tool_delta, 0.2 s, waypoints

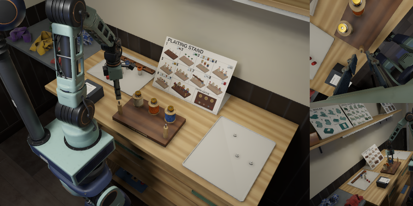R -191 928 1004, -1 100 1, 23 1 -97, 33. Base. Camera 1103, -1 71 71, 100 1 0

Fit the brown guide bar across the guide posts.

R500500500500500500500 B500507500
